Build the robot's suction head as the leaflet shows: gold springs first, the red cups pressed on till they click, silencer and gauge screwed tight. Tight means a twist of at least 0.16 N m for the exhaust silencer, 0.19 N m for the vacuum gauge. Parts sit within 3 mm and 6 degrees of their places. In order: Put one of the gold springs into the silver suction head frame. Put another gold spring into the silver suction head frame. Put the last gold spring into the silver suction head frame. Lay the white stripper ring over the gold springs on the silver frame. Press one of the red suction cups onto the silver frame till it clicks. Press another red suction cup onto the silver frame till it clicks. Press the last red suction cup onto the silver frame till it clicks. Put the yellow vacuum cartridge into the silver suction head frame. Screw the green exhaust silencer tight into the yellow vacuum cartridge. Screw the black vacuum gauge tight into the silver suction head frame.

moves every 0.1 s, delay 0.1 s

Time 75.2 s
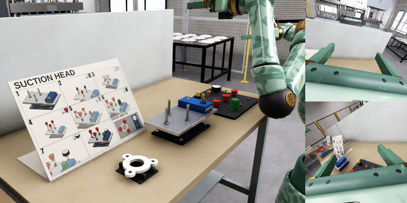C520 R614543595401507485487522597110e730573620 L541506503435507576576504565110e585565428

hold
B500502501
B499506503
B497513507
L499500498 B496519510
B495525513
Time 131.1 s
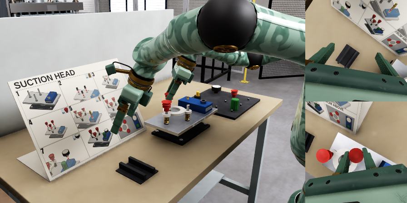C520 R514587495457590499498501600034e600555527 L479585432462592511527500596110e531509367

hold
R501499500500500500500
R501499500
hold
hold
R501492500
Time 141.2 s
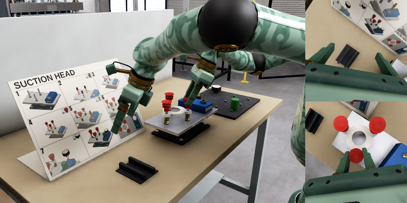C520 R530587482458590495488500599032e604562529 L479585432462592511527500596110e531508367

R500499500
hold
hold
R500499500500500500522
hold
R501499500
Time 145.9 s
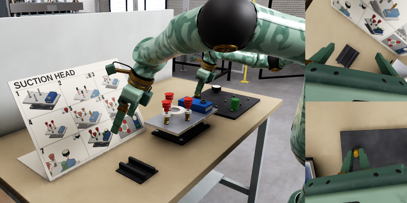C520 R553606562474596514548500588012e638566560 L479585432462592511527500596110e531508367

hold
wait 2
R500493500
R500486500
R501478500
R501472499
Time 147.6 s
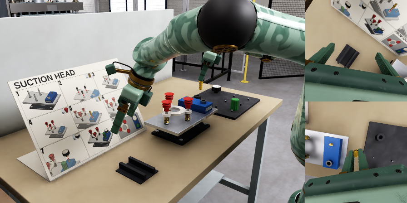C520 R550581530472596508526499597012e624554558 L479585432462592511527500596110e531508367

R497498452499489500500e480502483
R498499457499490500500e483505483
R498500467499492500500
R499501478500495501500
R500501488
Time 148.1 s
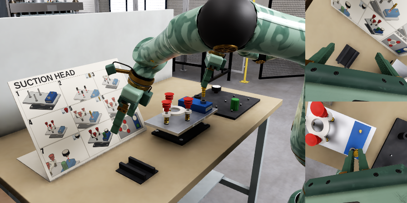C520 R549580508471596502508500600012e615555550 L479585432462592511527500596110e531508367

R500500496500499500500
hold
hold
R500501501
R500503501
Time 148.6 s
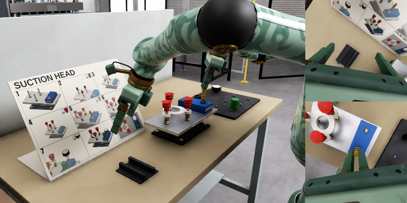C520 R549580506471596502506500600012e615555549 L479585432462592511527500596110e531508367

R500506501
R500508500
R500511500
R500513500
R499515500
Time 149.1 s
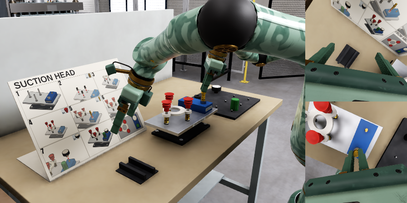C520 R549585506471596502506500600012e616559548 L479585432462592511527500596110e531508367

R500514500
R500510500
R500506500500500500521
hold
hold
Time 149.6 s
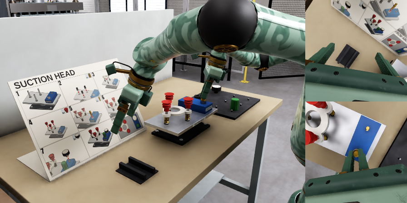C520 R549590506471596502506500600018e617562547 L479585432462592511527500596110e531508367

hold
hold
hold
R501493501
R503486503
R510484508500500498500
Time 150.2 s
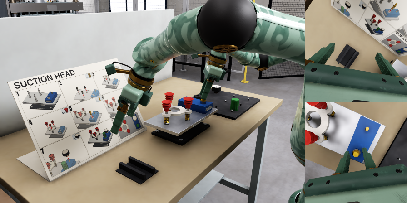C520 R549589507471596502506500600033e617562548 L479585432462592511527500596110e531508367

R519487514499500496500
R529495522499500494500e519493521
R537503528500500493520
R541510531500499492500
R543514533499499491500
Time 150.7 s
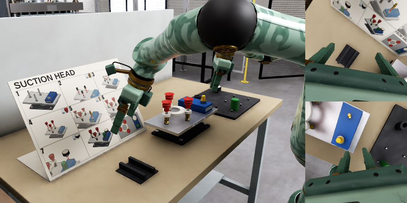C520 R562586517479598502506500600048e625557557 L479585432462592511527500596110e531509367

R544517533499500490500
R543518532499500491500e541503515
R540518530500500491500e540505511
R536518527500499492500e536503509
R528515521500499494500e528502506
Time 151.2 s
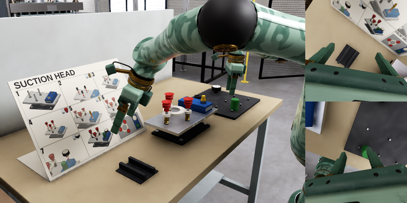C520 R584595535495600500505500600053e647558568 L479585432462592511527500596110e531508367

R519510514500500496500
R510505507
R504501502500500499500
R501500500500500499500
hold
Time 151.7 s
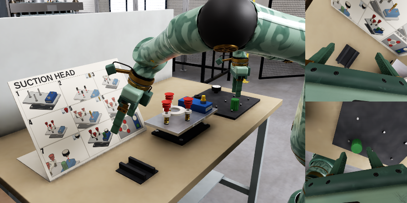C520 R591599540500600500505500600053e656558569 L479585432462592511527500596110e531508367

hold
R500504500
R501510501
R501517501
R500520501
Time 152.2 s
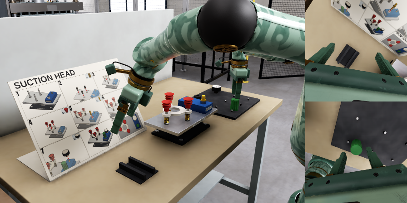C520 R591603540500600500505500600053e657561568 L479585432462592511527500596110e531508367

R500519500
R501516500
R501511500
R500507500
hold
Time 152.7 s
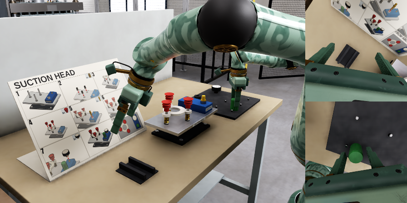C520 R591611541500600500505500600053e658566566 L479585432462592511527500596110e531508367

hold
hold
R501500500500500500460
R501500500500500500460
R500499500500500500460
R500499499500500500490
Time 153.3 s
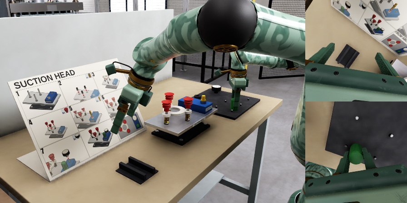C520 R592611541500600500505500600033e658566566 L479585432462592511527500596110e531508367

R500500499500500500490
R501500500500500500490
hold
hold
hold
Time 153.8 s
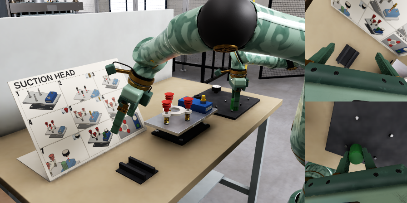C520 R592611541500600500505500600033e658566566 L479585432462592511527500596110e531508367

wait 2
R500493500
R500486499
R499479498500499500500
R497474497500497500500
R492474494500493500500
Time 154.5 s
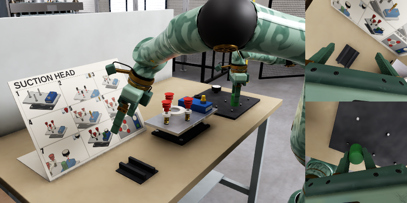C520 R591603540500600500503500600033e656561568 L479585432462592511527500596110e531508367

R488477490500489500500
R484481486500486500500
R481485484500483500500
R479487483500482500500e471499491
R479488483500482500500
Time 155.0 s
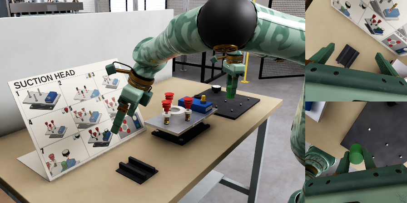C520 R582593532500600500475500597033e642556567 L479585432462592511527500596110e531508367

R479488482500482500500
R479488482500482501500
R479488483500482501500
R479489483500482500500
R479489483500482500500e475489489
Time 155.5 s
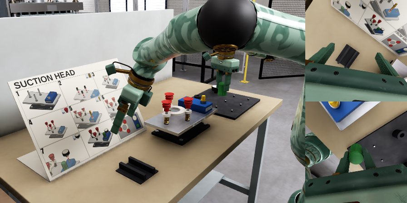C520 R570587523500600500444500583033e627554560 L479585432462592511527500596110e531508367

R479488483500482501500
R479488483499482501500
R479488482499482501500e477489486
R480490483500482501500
R480492483500482501500
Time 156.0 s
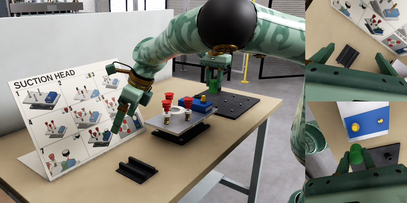C520 R559582514500600500421500561033e617549554 L479585432462592511527500596110e531508367

R481495484500483500500
R482497486500485500500
R486499489500489501500
R492501492500492501500
R497501496
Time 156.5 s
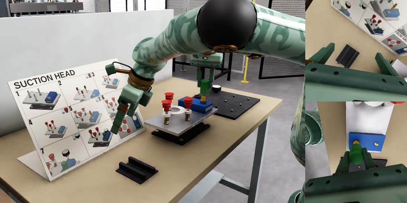C520 R550580507500600500407500537033e608548544 L478585432462592511527500596110e531508367

hold
hold
R500501499
R500503499
R501506499
R501508500
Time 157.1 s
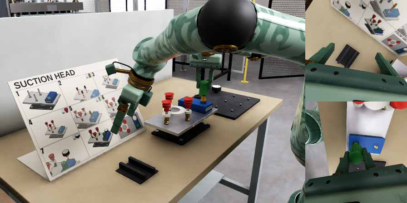C520 R549582506500600500407500536033e607550543 L479585432462592511527500596110e531508367

R501509500
R501509500
R500506499
R500504500
hold
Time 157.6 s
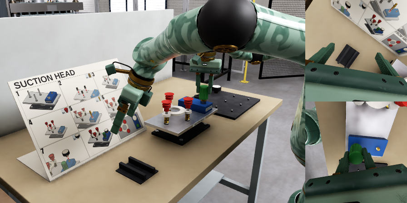C520 R549586506500600499407500536033e608554542 L479585432462592511527500596110e531508367

hold
hold
R501500499
R501501499
R501502500
R500503500
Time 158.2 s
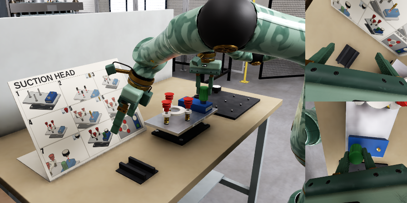C520 R550587506500600500407500536033e608554542 L479585432462592511527500596110e531508367

R500504500
R501505500
R501505500
R501504500
hold
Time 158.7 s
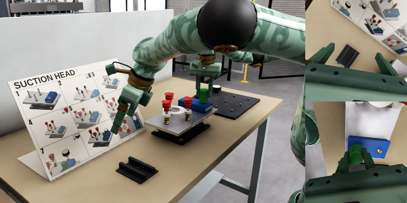C520 R550589506500600500407500536033e609557541 L479585432462592511527500596110e531508367

hold
R500501499500508500500
R500501499500518500500
R500501499500533500500
R500501499500547500500e500490506
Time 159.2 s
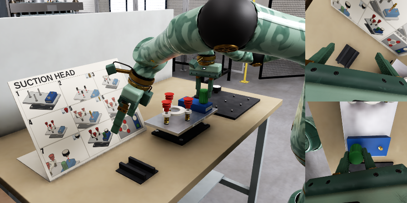C520 R550589506500600500415500553033e609555542 L479585432462592511527500596110e531508367

R500501500500553500500
R500501500500554500500
R500501500500554500500
R500501500500554499500e499487505
R500501500500554499500
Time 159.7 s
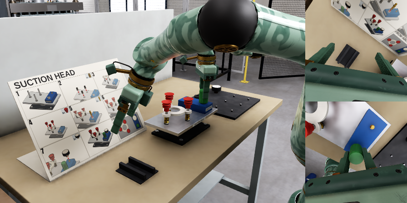C520 R550589506499600500509500600033e608547546 L479585432462592511527500596110e531508367

R500501500500553499500
R501501500500553499500
R501501500500554499500
R501501500500554499500
R501501500500553499500e499488501
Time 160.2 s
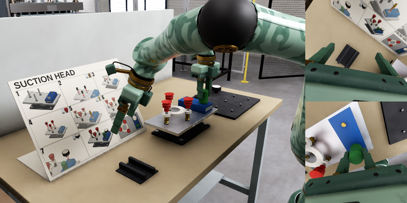C520 R549589506499600500584500554033e608540548 L479585432462592511527500596110e531508367

R501501500500553499500
R501501500499554499500
R501501500499554500500
R501501500500553500500
R501501500499553500500
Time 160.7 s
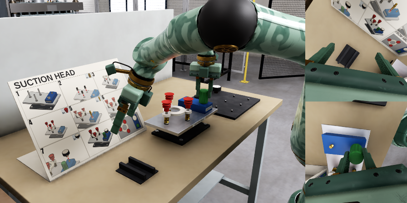C520 R549589506500600501586501448033e607530549 L479585432462592511527500596110e531508367

R501501500499554500500
R501501500500554500500
R501501500500553500500
R501501500500553500500
R501501500500554500500
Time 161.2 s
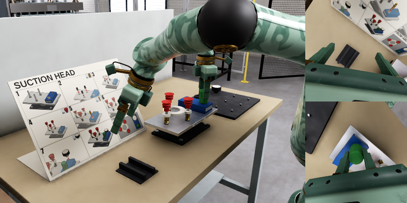C520 R549589506500600500511500401033e607523548 L479585432462592511527500596110e531508367

R501501500500553500500
R501501500500553500500
R501501500500554500500
R501501500500552500500
R501501500500547500500
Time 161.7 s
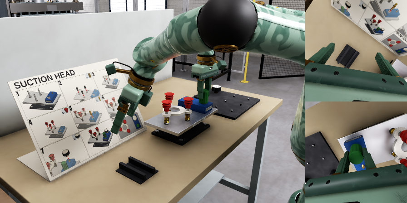C520 R549589506500600500421500438033e606514545 L479585432462592511527500596110e531508367

R501501500500540500500
R501500500500524500500
R501500500500508500500
hold
hold
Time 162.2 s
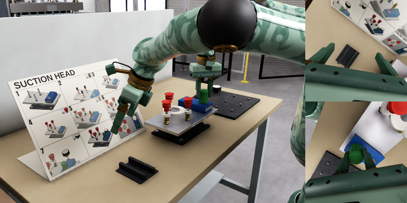C520 R549589506500600500402500482033e606509543 L479585432462592511527500596110e531508367

R501501500500500500514
R501501500500500500513
hold
R500499500
R500499500500495500500
R500499499500488500500
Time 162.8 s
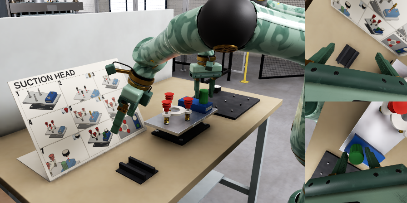C520 R549590506500600500402500481046e606509543 L479585432462592511527500596110e531508367

R500499499500474500500
R501499500500458500500
R501499500500449500500
R500500500500446500500
R500500500500445500500
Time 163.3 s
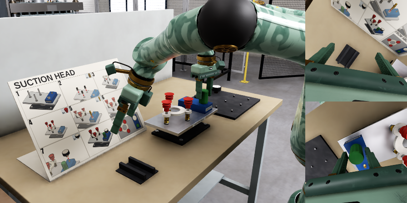C520 R550590506500600500436500423046e606516546 L479585432462592511527500596110e531508367

R501500500500445500500
R501500500500446500500
R500500499500446500500
R500500499500446500500
R500499500500445500500
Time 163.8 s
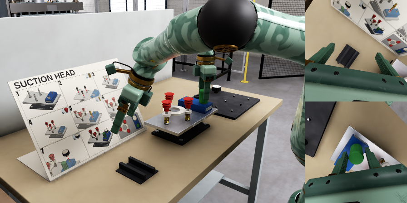C520 R549590506500600500524500403046e607524548 L479585432462592511527500596110e531508367

R501499500500445500500
R501500500500445500500
R501500499500445500500
R500500500500446500500
R500500500500446501500
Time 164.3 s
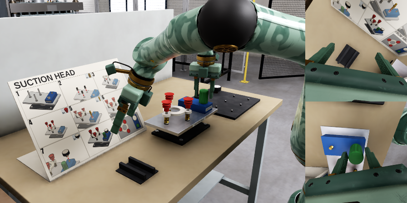C520 R549589506500600500598500482046e607534548 L479585432462592511527500596110e531508367

R500500499500445501500
R501499499500445500500
R501499500500446500500
R500500500500446500500
R500500500500446500500e501518495
